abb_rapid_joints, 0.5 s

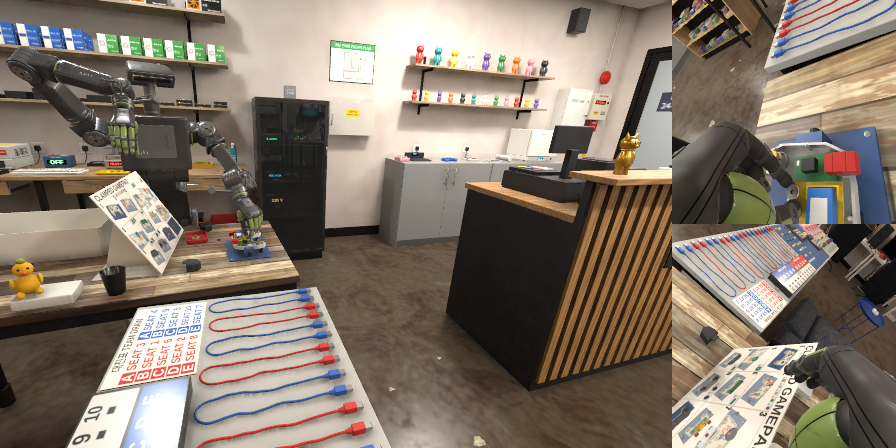R joints 142 24 -114 116 95 -69 87, 425 -45 1106, 0 0 -100, 100 0 0, 96, tips 15 -12 123, 21 106 124, 4 106 125, -13 107 122, -28 104 102. L joints 37 28 -25 85 13 -82 44, 596 310 806, 0 0 -100, -89 -45 0, 4, tips 14 -33 124, 15 -61 125, 6 -43 73, -10 -40 65, -21 -39 59. Torso joints 380. Base. Camera 1747 137 1244, -86 40 -32, 41 91 4
T_ROB_R: MoveAbsJ [142.1,24.1,-113.8,115.5,95.5,-68.6,87.4], vmax, fine, tool0;
T_ROB_R: g_MoveTo 96.0;
T_ROB_R: Set_thumb [15.0,-12.0,123.1];
T_ROB_R: Set_index [21.1,105.6,124.2];
T_ROB_R: Set_middle [3.9,106.3,125.3];
T_ROB_R: Set_ring [-12.5,106.7,121.6];
T_ROB_R: Set_little [-28.1,104.4,102.2];
T_ROB_L: MoveAbsJ [36.9,28.2,-24.7,85.0,12.8,-82.4,44.0], vmax, fine, tool0;
T_ROB_L: g_MoveTo 3.9;
T_ROB_L: Set_thumb [14.3,-33.4,123.8];
T_ROB_L: Set_index [15.5,-61.2,124.9];
T_ROB_L: Set_middle [6.4,-43.5,73.3];
T_ROB_L: Set_ring [-9.5,-40.5,65.2];
T_ROB_L: Set_little [-21.4,-39.4,59.2];
Set_torso [379.9];
Set_base [0.0,0.0,0.0];

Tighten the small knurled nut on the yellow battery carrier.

T_ROB_R: MoveAbsJ [142.1,24.2,-113.8,115.5,95.4,-68.6,87.4], vmax, fine, tool0;
T_ROB_L: MoveAbsJ [38.8,36.3,-25.5,78.8,45.4,-67.3,-1.3], vmax, fine, tool0;
T_ROB_L: g_MoveTo 0.0;
T_ROB_L: Set_thumb [16.7,-49.0,119.2];
T_ROB_L: Set_index [17.8,-47.3,120.2];
T_ROB_L: Set_middle [6.5,-43.7,69.9];
T_ROB_L: Set_ring [-10.0,-40.6,61.8];
T_ROB_L: Set_little [-20.4,-39.9,55.7];
Set_base [-0.1,-0.1,0.0];
